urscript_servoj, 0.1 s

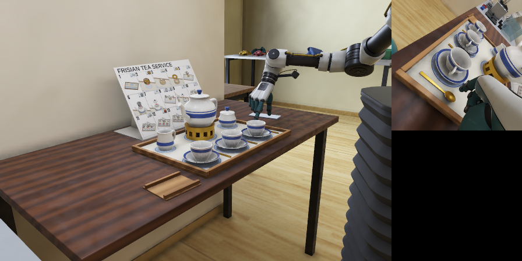R joints 12 56 81 86 -80 -72, 415 -491 52, 2 -7 -100, 47 88 -5, 72, tips 15 -12 123, 15 106 124, 6 44 74, -10 40 66, -21 39 60. Torso joints 330. Base. Camera 410 817 396, 20 -93 -30, -98 -21 -2
servoj([0.2063, 0.9817, 1.4180, 1.5077, -1.3945, -1.2610])
rq_move(64)
set_thumb([0.015, -0.012, 0.123])
set_index([0.015, 0.106, 0.124])
set_middle([0.006, 0.044, 0.074])
set_ring([-0.010, 0.040, 0.066])
set_little([-0.021, 0.039, 0.060])
set_torso([0.330])
set_base([0.000, 0.000, 0.0000])

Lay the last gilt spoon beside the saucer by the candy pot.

servoj([0.2308, 1.0819, 1.4375, 1.6142, -1.4406, -1.2207])
rq_move(65)
set_index([0.016, 0.106, 0.123])
set_middle([0.006, 0.044, 0.073])
set_little([-0.021, 0.039, 0.059])
set_base([0.000, 0.000, -0.0002])
